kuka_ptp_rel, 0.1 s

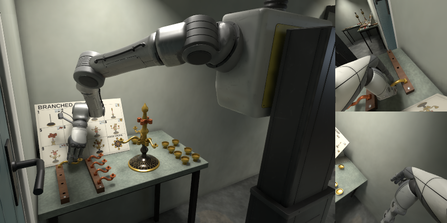R joints 76 71 -50 111 -103 80 -140, 585 -205 488, 0 -6 -100, 96 28 -2, 104, tips 9 -10 133, 25 112 135, 7 113 135, -11 113 131. L joints 59 53 -99 61 97 -85 -151, 535 573 51, 3 33 -94, 100 6 6, 8, tips 16 -33 134, 17 -67 135, 7 -47 80, -11 -44 71. Torso joints 814. Base. Camera -396 589 543, 84 -46 -28, -46 -88 5

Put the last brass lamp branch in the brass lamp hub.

L: PTP_REL {A1 -0.07, A2 -0.05, A3 0.01, A4 -0.15, A5 -0.01, A6 0.04, A7 -0.11}
L: GRIP(3.0)
